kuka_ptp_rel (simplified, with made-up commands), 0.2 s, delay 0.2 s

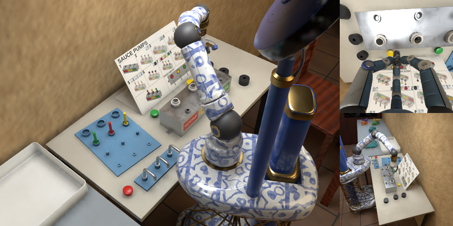R joints 42 44 -50 84 35 68 -124, 215 -497 1021, 1 1 -100, 89 46 1, 16, tips 0 -15 147, 16 9 146, -13 8 147. Torso joints 579. Base. Camera 90 937 2153, 13 -68 -72, -99 -17 -1

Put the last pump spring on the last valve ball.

PTP_REL {A1 2.09, A2 1.11, A3 0.64, A4 -0.93, A5 0.33, A6 -0.44, A7 -1.27}
GRIP(1.4)
